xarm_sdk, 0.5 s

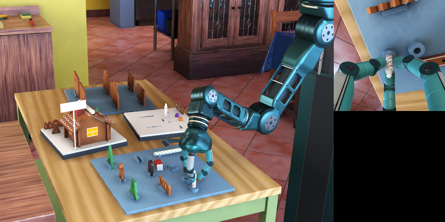R 570 -66 60, 0 0 -100, -90 -44 0, 13, tips 0 -14 152, 14 8 152, -13 7 153. Base. Camera 1558 825 783, -65 -67 -36, -72 69 2
arm.set_servo_cartesian([569.9, -65.8, 59.9, 179.9, 0.1, -64.0])
arm.set_gripper_position(77)
arm.move_thumb(0.0, -14.4, 152.5)
arm.move_index(13.8, 8.0, 152.3)
arm.move_middle(-12.8, 7.4, 152.7)
base.move(0.0, 0.0, 0.0)

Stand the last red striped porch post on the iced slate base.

arm.set_servo_cartesian([570.0, -65.8, 60.0, 179.9, 0.1, -64.0])
arm.set_gripper_position(0)
arm.move_thumb(0.0, -2.5, 147.6)
arm.move_index(0.2, 0.1, 145.5)
arm.move_middle(2.2, -0.8, 144.9)
base.move(-0.2, 0.0, 0.0)
